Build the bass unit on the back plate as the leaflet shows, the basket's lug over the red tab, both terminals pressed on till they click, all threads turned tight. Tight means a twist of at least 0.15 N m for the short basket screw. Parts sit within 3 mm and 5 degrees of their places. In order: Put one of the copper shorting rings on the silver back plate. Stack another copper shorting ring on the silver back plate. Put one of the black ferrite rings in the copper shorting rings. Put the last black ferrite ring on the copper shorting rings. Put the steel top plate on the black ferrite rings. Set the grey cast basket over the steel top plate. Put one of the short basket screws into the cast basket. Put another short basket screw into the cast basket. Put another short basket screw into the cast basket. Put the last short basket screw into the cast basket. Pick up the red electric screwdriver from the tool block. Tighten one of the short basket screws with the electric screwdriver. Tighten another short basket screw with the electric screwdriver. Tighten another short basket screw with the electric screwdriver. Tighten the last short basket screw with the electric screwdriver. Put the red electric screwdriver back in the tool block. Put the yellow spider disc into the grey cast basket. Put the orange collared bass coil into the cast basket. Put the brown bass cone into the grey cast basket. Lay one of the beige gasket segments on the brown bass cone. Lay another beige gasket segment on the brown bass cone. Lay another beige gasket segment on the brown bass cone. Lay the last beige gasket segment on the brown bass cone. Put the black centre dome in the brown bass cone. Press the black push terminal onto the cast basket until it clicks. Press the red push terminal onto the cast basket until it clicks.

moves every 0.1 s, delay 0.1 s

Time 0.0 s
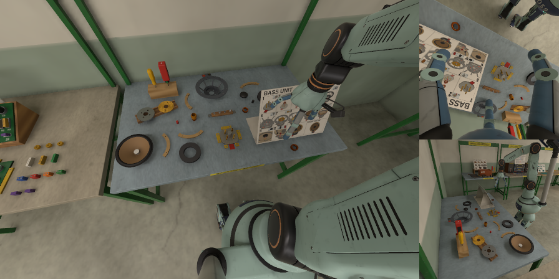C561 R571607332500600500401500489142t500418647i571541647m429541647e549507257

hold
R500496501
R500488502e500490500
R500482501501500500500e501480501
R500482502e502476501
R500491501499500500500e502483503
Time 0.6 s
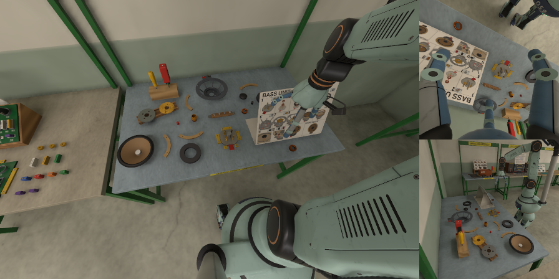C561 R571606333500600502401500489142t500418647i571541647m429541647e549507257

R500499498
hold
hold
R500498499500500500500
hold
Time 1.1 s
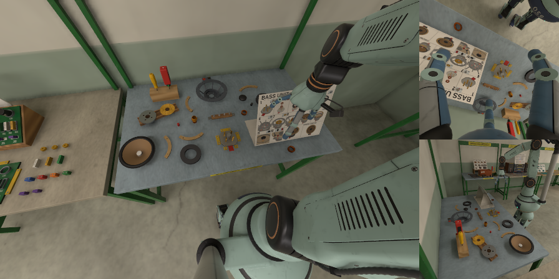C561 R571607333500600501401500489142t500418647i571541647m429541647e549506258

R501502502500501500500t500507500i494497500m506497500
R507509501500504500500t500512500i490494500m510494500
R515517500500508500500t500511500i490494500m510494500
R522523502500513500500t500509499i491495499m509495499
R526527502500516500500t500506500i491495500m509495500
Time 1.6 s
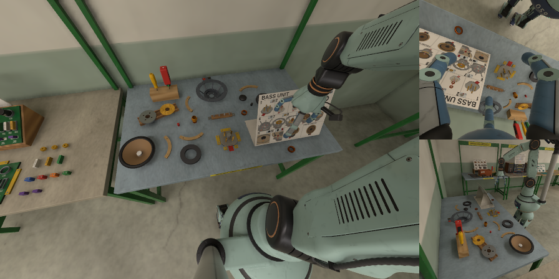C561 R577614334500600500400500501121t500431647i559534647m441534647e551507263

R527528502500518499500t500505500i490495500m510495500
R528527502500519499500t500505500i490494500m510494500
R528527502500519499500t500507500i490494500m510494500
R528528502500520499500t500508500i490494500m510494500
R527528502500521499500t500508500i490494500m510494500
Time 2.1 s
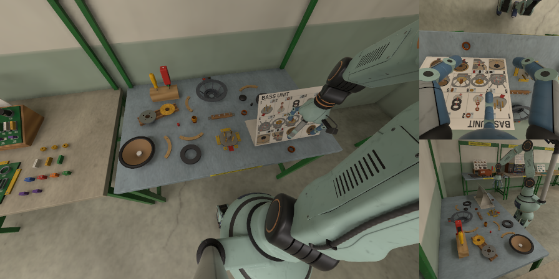C561 R592629335500600500407500536093t500441647i545526647m455526647e560511276

R526528502500521500500t500508500i490494500m510494500
R525528502500521500500t500508500i491495500m509495500
R525529502500522499500t500509500i496497500m504497500
R524531502500521499500t500511500i496498500m504498500
R522532502500521499500t500512500
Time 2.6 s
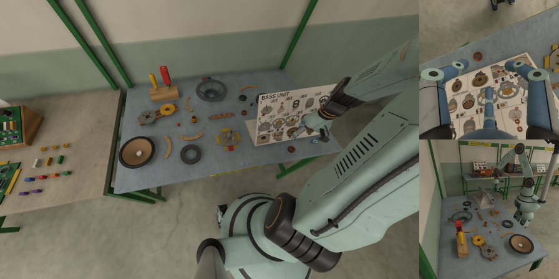C561 R606645336499600499429500570068t500454647i535520647m465520647e572519289

R520533501500520499500t500506499i489494497m511494497
R518534501501519499500t500504500i499499500m501499500
R516535501501519499500
R513537501500518499500
R509537501500516500500
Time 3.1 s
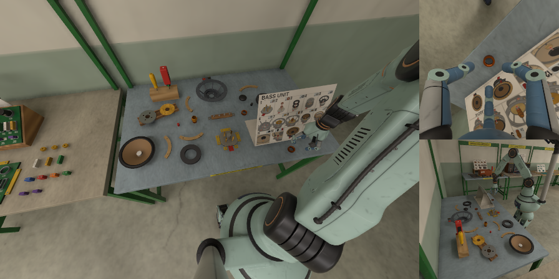C561 R616665336500600499459501591058t500462647i532518647m468518647e584530300

R505535500500514500500i501501500m499501500
R503528500501509499500
R501520500501504499500
R500510500
hold
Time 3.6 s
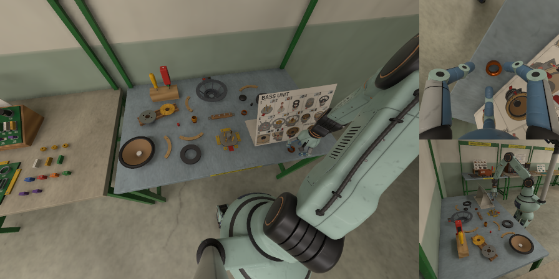C561 R618678337500600500473500596059t500462647i533519647m467519647e590539306

R499500500
hold
R500500500
hold
R500501500
R501508501
R501515501
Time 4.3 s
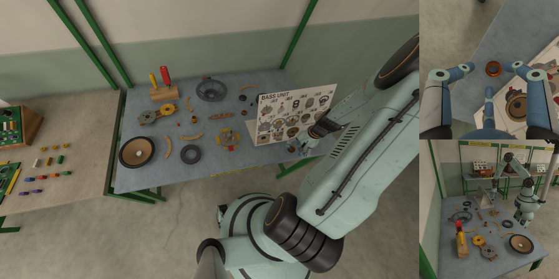C561 R617679337500600500473500596059t500462647i533519647m467519647e590540307

R501516501
R500514500
R500511500
R500508500
hold
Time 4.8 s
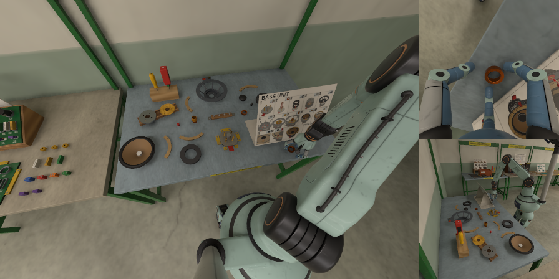C561 R618686337500600500473500596059t500462647i533519647m467519647e593545310

R500501500
Rt500505500i495497500m505497500
hold
Rt500505500
Rt500505500i495497500m505497500
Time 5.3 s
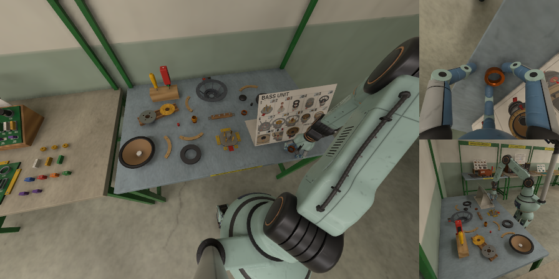C561 R618687337500600500473500596050t500467647i528516647m472516647e593545310

Rt500505500i495497500m505497500
Rt500505500i495497500m505497500
Rt500505500i499500500m501500500
Rt500505500
Rt500505500
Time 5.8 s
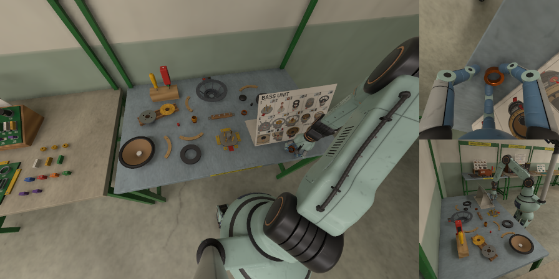C561 R618687337500600500473500596041t500475647i526514647m474515647e593545310

Rt500505500
Rt500505500
Rt500505500
Rt500505500
Rt500505500
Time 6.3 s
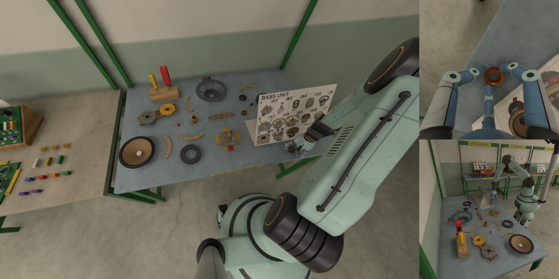C561 R618687337500600500473500596036t500482647i526515647m474515647e593545310

Rt500505500
Rt500505500
Rt500501499i498499499m502499499
Rt500503498i494496498m507496498
Rt500505497i489493496m511494496
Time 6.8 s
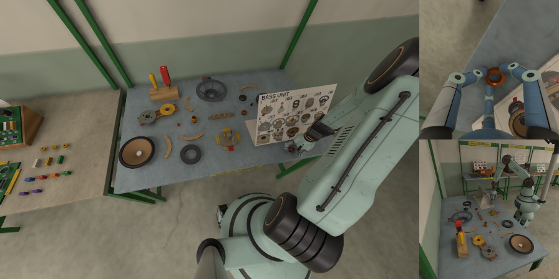C561 R618687337500600500473500596032t500487646i526515647m474514647e593545310

Ri490494496
Ri490496497m509496497
hold
Ri490497497
hold
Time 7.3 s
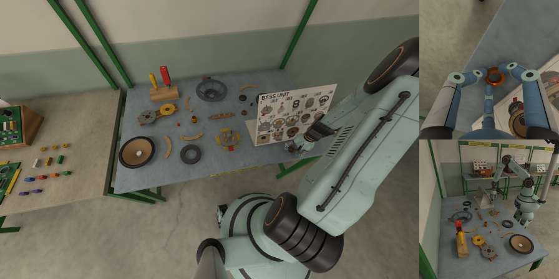C561 R618687337500600500473500596030t500487646i525513647m476513646e593546310

Rt500505498m509496497
R499499500i489496496
R497495500t500505497m510496496
R492491500i489495496
R480489500m511496496
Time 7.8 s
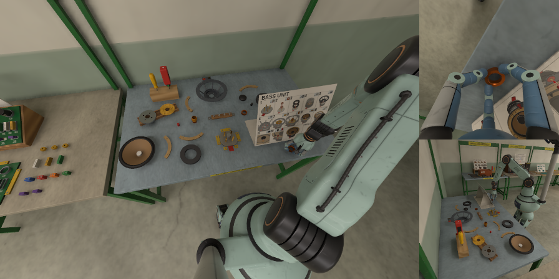C561 R616685337500600500473500596029t500488645i525514647m476513646e591544309

R467489499
R456487500500501500500
R450486500
R449485501500501501500
R449483502500502501500
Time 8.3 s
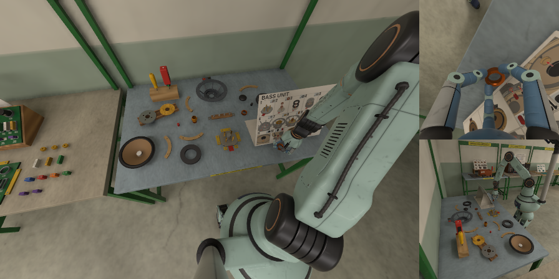C561 R593678337501600500475500597029t500488645i525513647m476513646e576535309

R449482503
R449482504499502500500
R450481507i488496496m511497497
R450481510500501501500
R451482513500502501500
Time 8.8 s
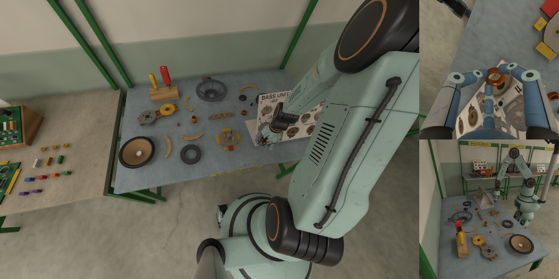C561 R565668340501600500477501597029t500488645i525514647m476514646e557526305

R452484516
R452489521500501501500
R453496524500502501500
R454503524
R456507522500501501500t500504499m512497496
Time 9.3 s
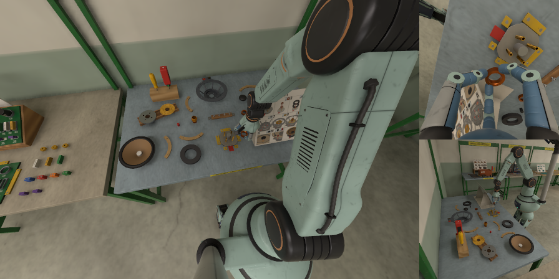C561 R539664351501600499481501598029t500488645i525514647m476514647e543527306

R464508518
R474509513
R486511507
R495511502
R499507500
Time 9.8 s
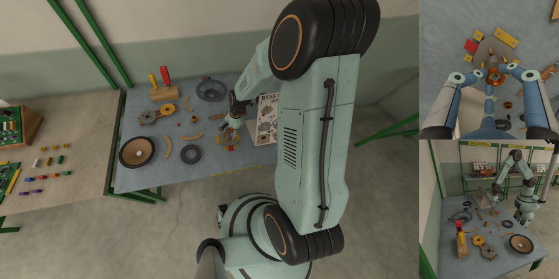C561 R527669356500600499481501598029t500488646i525514647m476514647e537533312

hold
hold
hold
R500501500
R499503499
R499504498501501500500
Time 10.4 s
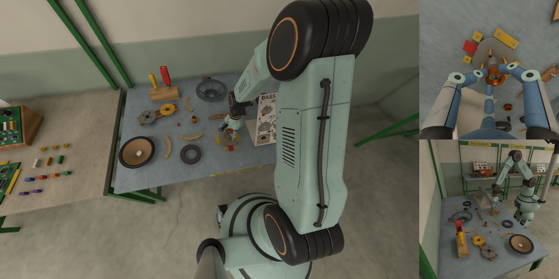C561 R527670356500600499481501598029t500488646i525514647m476514647e536533312

R499505497
R499505497501500500500
R498505498
R499505498t500503499i487497496
R500505499
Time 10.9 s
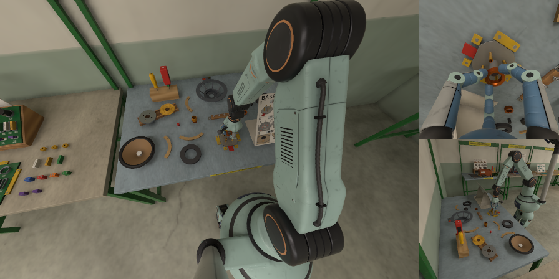C561 R526673355500600501482499598029t500488646i525514647m476514647e536534313

R500505500
R500505500
R500505500
R500505500
R500505500
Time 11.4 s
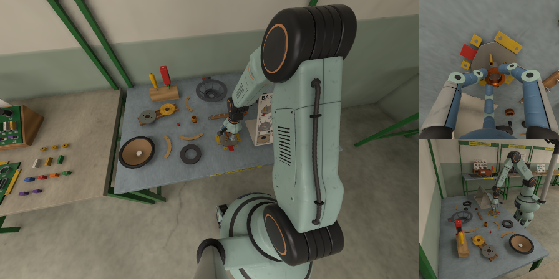C561 R526676355500600501482499598029t500488646i525514647m476514647e535536315

R500505500
R500505500
R500505500
R500505500
R500506500
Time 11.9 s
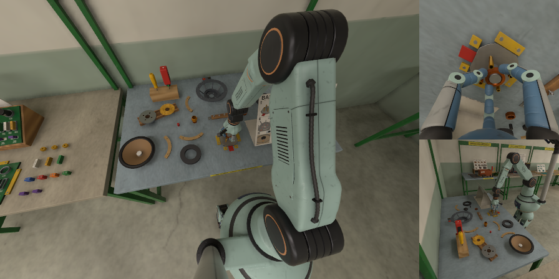C561 R526679355500600501482499598029t500488646i525514647m476514647e535538317

R500506500
R500505500t500502499
R500504500
R500505500
R500506500
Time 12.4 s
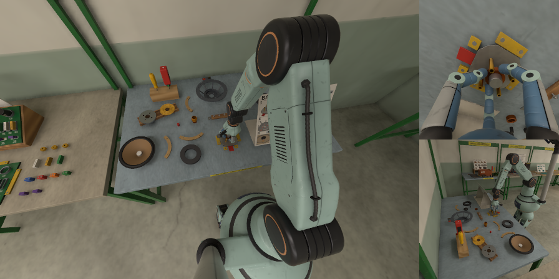C561 R526682355500600501482499598030t500488646i525514647m476514647e535540319

R500505501
R500505501
R500505500
R500504500
hold
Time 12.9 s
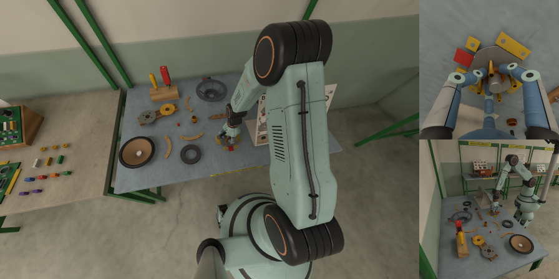C561 R526685355500600501482499598030t500488646i525514647m476514647e534543320

hold
Rm511497496
Rt500501499i494498498m506499498
Rt500499500i501500500m499500500
Rt500498500i502501500m498501500
Rt500496500i503503500m496502500
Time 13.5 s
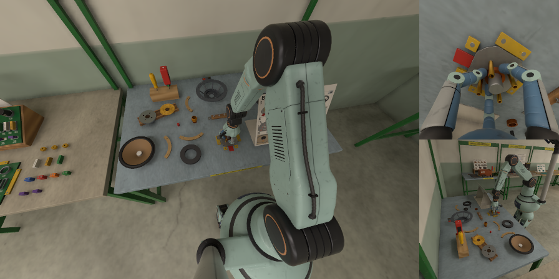C561 R526685355500600501482499598033t500486646i526514647m474514647e534543320

Rt500481500i509506500m490506500
Rt500480501i511507500m490507500
Rt500484500i506503500m495503500
Ri499499500m502499500
Ri495497500
